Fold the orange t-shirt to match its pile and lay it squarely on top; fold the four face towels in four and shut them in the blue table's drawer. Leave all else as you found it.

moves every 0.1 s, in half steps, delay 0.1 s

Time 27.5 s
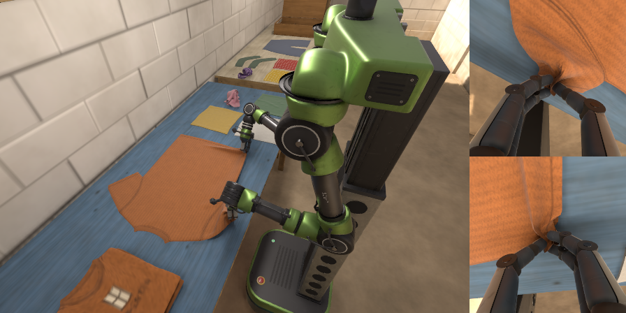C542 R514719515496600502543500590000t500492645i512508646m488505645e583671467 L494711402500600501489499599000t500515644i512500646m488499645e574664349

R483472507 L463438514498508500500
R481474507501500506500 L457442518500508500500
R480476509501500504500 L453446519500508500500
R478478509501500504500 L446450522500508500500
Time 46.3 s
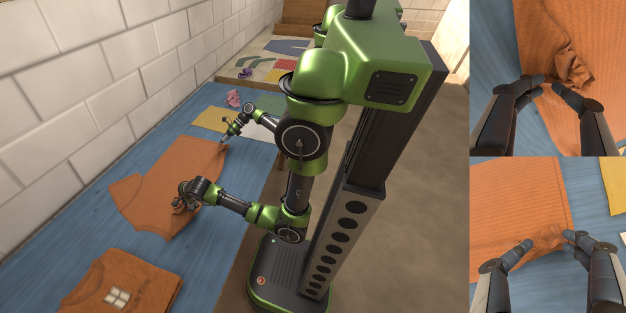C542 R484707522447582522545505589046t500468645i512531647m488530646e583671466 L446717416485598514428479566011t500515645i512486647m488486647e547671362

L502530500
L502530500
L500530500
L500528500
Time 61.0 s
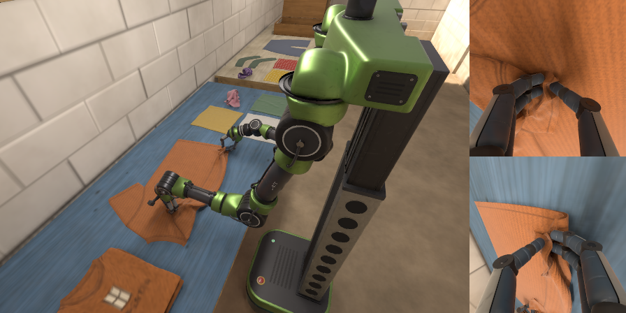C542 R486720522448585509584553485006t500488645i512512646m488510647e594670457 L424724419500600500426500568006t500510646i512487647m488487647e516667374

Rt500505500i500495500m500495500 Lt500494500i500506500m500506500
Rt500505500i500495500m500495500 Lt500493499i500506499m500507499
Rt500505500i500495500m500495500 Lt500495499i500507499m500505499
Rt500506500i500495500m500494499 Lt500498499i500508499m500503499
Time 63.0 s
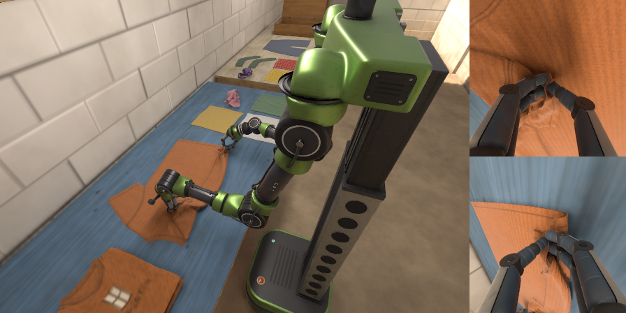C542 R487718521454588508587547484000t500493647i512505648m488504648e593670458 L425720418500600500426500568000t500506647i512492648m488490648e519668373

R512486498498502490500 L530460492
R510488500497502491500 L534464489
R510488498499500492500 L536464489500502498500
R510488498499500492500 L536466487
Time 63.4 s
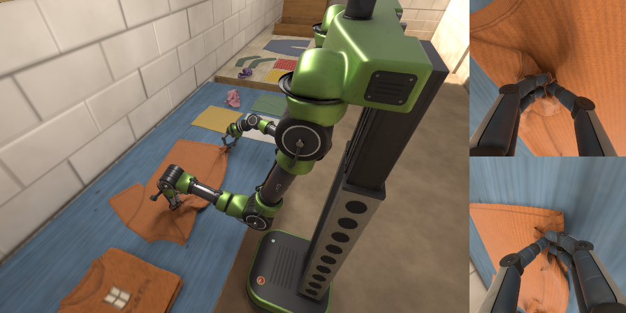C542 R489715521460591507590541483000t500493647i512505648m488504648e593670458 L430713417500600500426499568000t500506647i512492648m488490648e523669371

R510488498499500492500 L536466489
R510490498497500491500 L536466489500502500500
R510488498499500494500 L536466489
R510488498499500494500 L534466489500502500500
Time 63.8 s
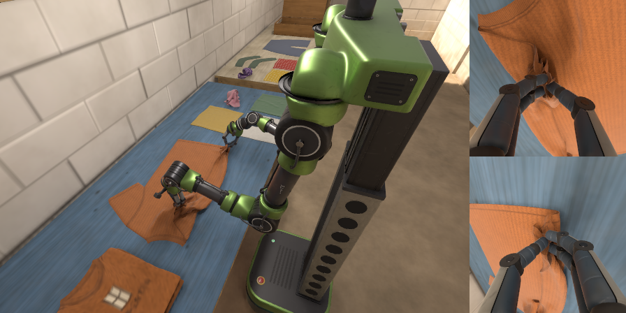C542 R490713521464593507592537483000t500493647i512505648m488504648e592670459 L437707415500600500427500569000t500506647i512492648m488490648e528670370

R510488498499500494500 L536466489
R510488498499500492500 L536466489500502500500
R510488498499500492500 L536466489
R510490498497500491500 L538466488498504500500
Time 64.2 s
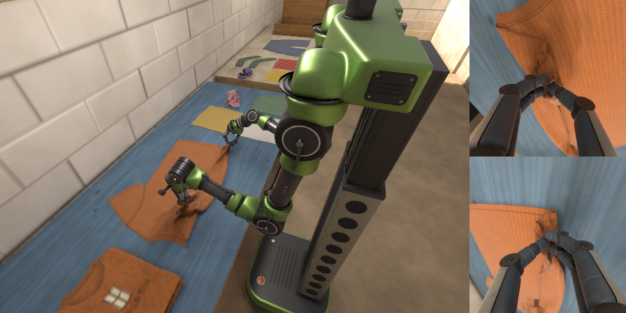C542 R492710521468595506593533483000t500493647i512505648m488504648e592670459 L443700413500600500428499570000t500506647i512492647m488490648e532670368

R512490498497500491500 L541466486
R512490498498500490500 L545468487
R512490498500500490500 L545470487500502498500
R513490496500500490500 L545468487500504498500
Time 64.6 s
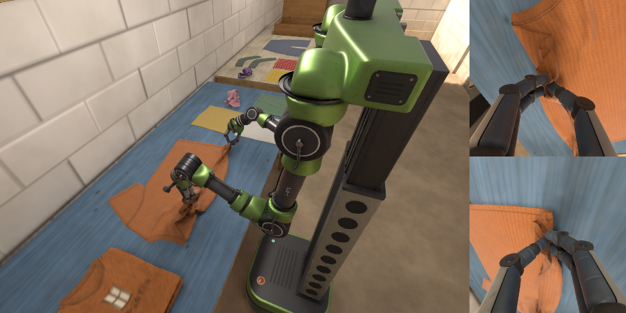C542 R494708520473596505595527482000t500493647i512505648m488504648e591670460 L450694411499600500429500571000t500506647i512492647m488490648e536671366

R513490496497500491500 L545468487
R513490496497500491500 L545468487500504500500
R512492498497500491500 L547470487
R515492496498500490500 L547468487
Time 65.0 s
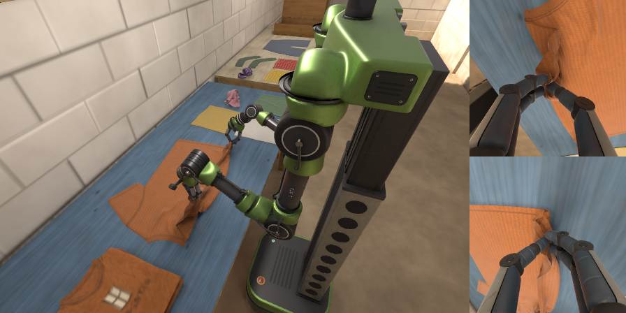C542 R496707520478598504596522482000t500493647i512505648m488504648e591670460 L457688409500600500431500572000t500506647i512492647m488490648e541671364

R515490496498500490500 L547468487500502498500
R513490496500500490500 L545468487500504498500
R512492498499500492500 L541470486
R509496497499500494500 L530480491
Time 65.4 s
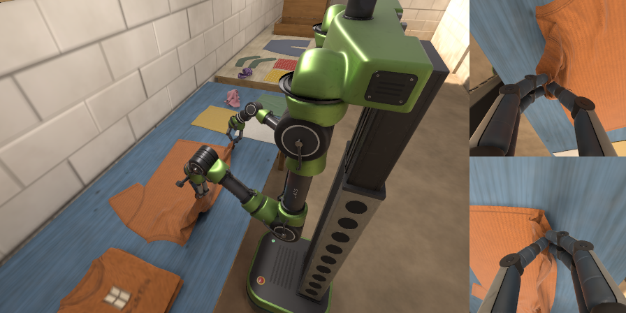C542 R499705519484599503597516482000t500493647i512505648m488504648e590671461 L465683407500600500432500573000t500506647i512492647m488490648e545671362

hold
R502500498
hold
hold
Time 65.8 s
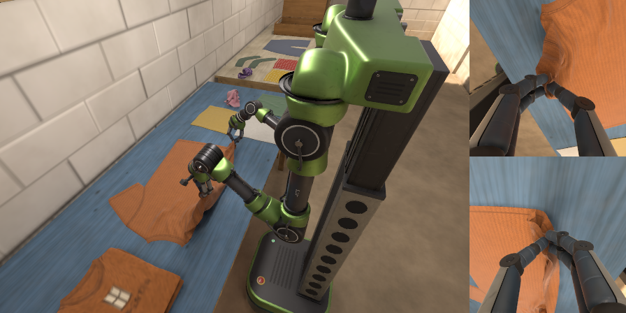C542 R500704519486599502597514482000t500493647i512505648m488504648e590671461 L468681406500600500432500574000t500506647i512492647m488490648e546671362

hold
hold
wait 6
R510504498500500498500 L517506495
R519506495 L532512489
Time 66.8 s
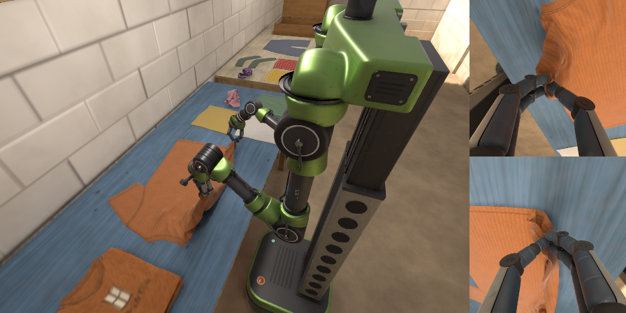C542 R500704519487599502597514482000t500493647i512505648m488504648e590671461 L468681406500600500432500574000t500506647i512492647m488490648e546671362

R527508494499500496500 L547518485
R530510492499500496500 L549518485
R530510492499500494500 L549520485
R528512492 L549518487
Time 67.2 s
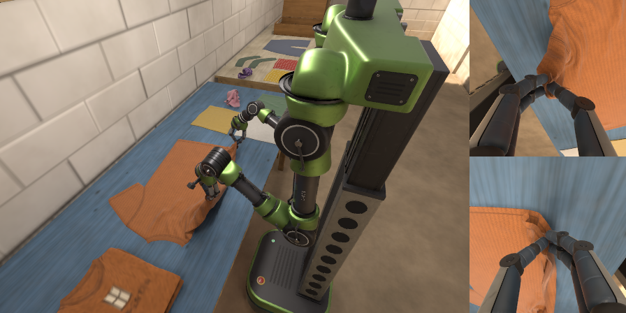C542 R505706518489599502598511482000t500493647i512505648m488504648e592670459 L476683403500600500432500574000t500506647i512492647m488490648e555670357

R528510492499500496500 L549520487
R530510492499500496500 L549518487
R530510492499500496500 L549520485
R528510492499500496500 L549520485
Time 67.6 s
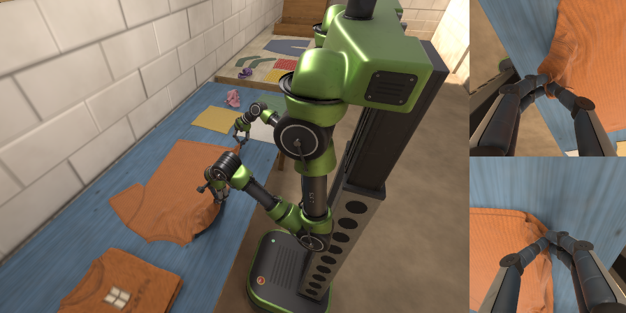C542 R509707517492600501598509482000t500493647i512505648m488504648e595670456 L484686401500600500432500574000t500506647i512492647m488490648e565667351

R525514494499500496500 L547524487
R521516493501500496500 L545530487
R519518495501500496500 L542534488
R519518495501500496500 L542536488
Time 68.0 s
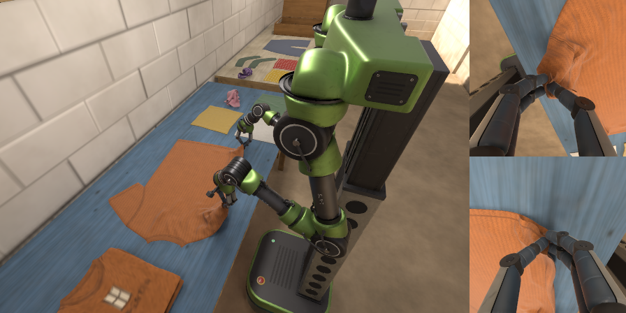C542 R513709515494600501598506482000t500493647i512505648m488504648e597669454 L492691399500600500432500574000t500506647i512492647m488490648e574663345

R519518495499500496500 L542536488
R519518495499500496500 L544536489
R519518495499500496500 L544536489
R519520495499500496500 L542536488
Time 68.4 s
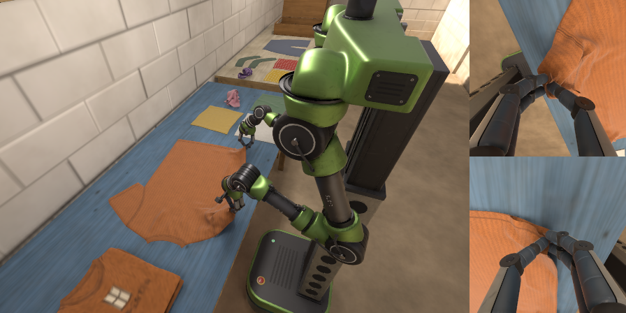C542 R517712515496600500598504482000t500493647i512505648m488504648e598669453 L499697397500600500432500574000t500506647i512492647m488490648e582658337

R519520495501500496500 L542536488
R519520495501500496500 L542534488
R519518495501500496500 L542534488
R519516497499500496500 L540532488
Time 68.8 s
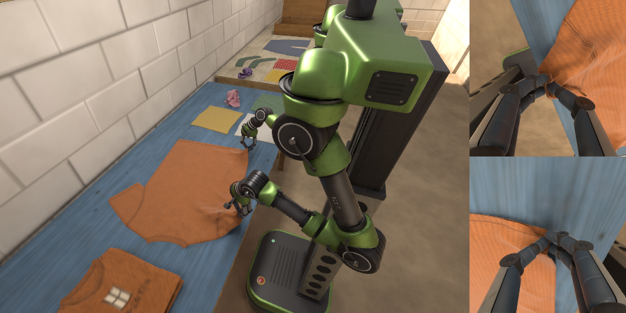C542 R520715514499600500598501482000t500493647i512505648m488504648e600668451 L507703395500600500432500574000t500506647i512492647m488490648e586652329

R512512498 L528524492
L515514494
L504506499
hold
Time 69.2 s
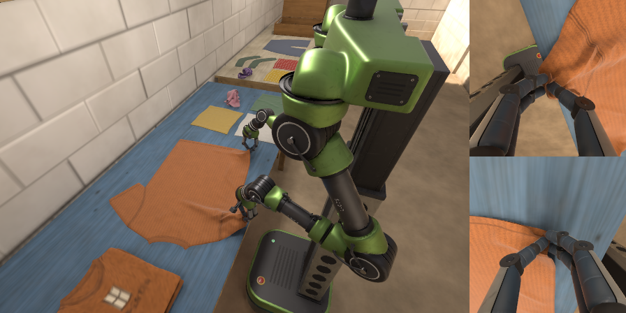C542 R522717513500600500598500482000t500493647i512505648m488504648e600668450 L510706394500600500432500574000t500506647i512492647m488490648e587649324

hold
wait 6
R489498504500498500500 L481494507500502500500
R479494507500496500500 L460488512
R470492511 L445484518500504500500
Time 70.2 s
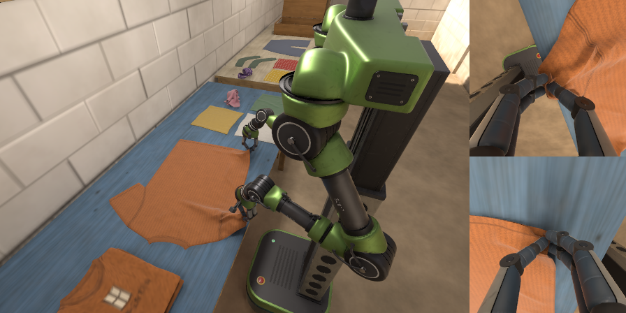C542 R520716514500600500598500483000t500493647i512505648m488504648e599669451 L508704395500600500433500574000t500506647i512492647m488490648e586651328

R468492513500496500500 L440484519500504500500
R470490513500496500500 L440482519500504500500
R470488511500496500500 L441482517500504500500
R472488510500498498500 L445476514
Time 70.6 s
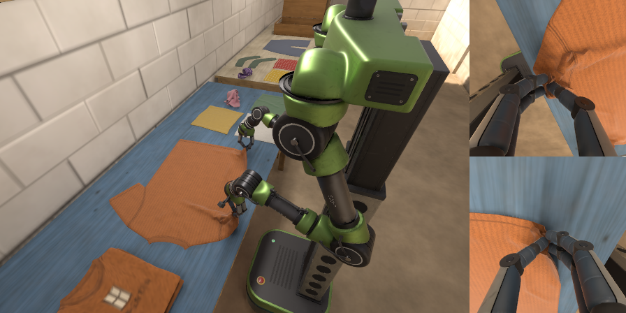C542 R515714516500600500599500485000t500493647i512505648m488504648e595670456 L497701398500600500434500576000t500506647i512492647m488490648e581659339

R474488508499500496500 L452472511
R476486508499500496500 L456468511
R476484508499500494500 L458466512
R477484506 L458466512
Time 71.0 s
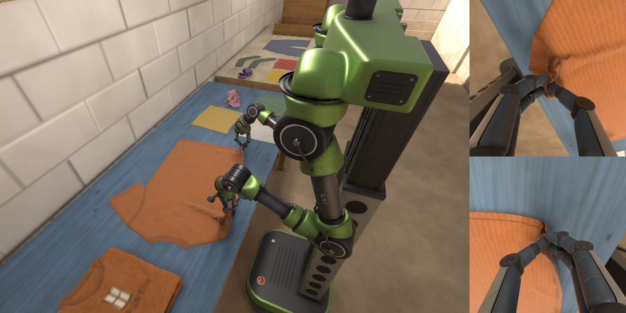C542 R510711518503600499599497485000t500493647i512505648m488504648e591670460 L489696400500600500435500576000t500506647i512492647m488490648e573664347

R477486506499500494500 L460466510
R479486507499500496500 L460466510
R478486509499500494500 L460466510
R476486508499500494500 L455470513
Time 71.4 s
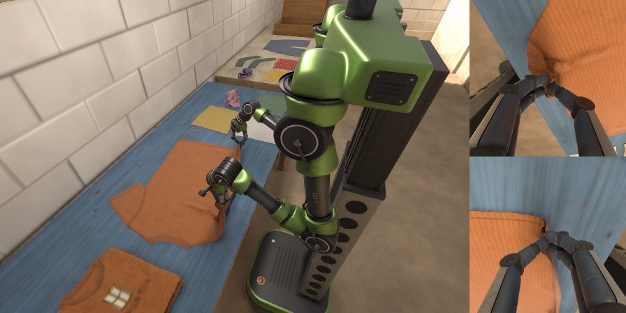C542 R506709519506600499599494485000t500493647i512505648m488504648e586671464 L482689402500600500435500576000t500506647i512492647m488490648e564667353

R475490506499500494500 L451476513
R474490508499500494500 L449482514
R475492506499500492500 L449482512
R474490508497500491500 L449482512
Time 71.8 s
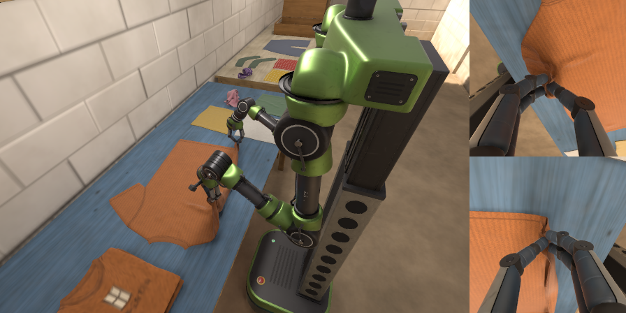C542 R502707520510599498598490485000t500493647i512505648m488504648e580671469 L473685405501600500435500576000t500506647i512492647m488490648e553670358

R475492506497500491500 L449486512
R477500506499500494500 L451502515500498502500
R479508507499500494500 L453522515
R481514505499500494500 L455536515500496502500
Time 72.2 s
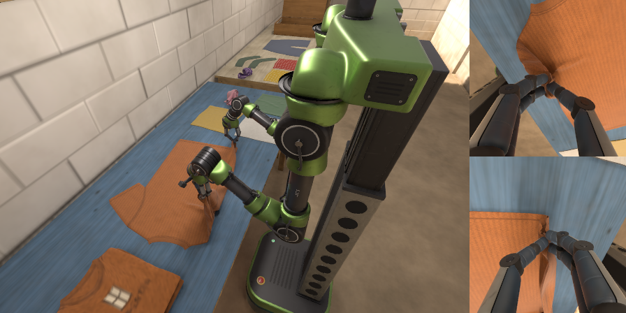C542 R498706521515599497598485485000t500493647i512505648m488504648e575670472 L464685407500600500434500576000t500506647i512492647m488490648e545671362

R483514507499500494500 L455540515500496500500
R483514505499500494500 L457542516500494500500
R481514507499500494500 L455542515
R481514505499500494500 L455542515500494502500
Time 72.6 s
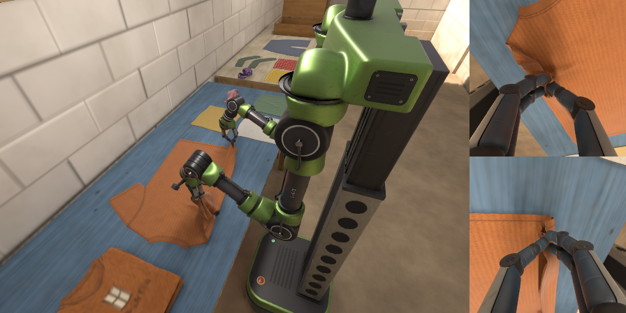C542 R495708523519598496597481486000t500493647i512505648m488504648e571669475 L456692410501600500432501574000t500506647i512492647m488490648e540671365

R483514505499500494500 L455542515
R483514505499500494500 L457540516500496502500
R483514505499500494500 L457542516502496500500
R481516505499500494500 L455542515502494500500
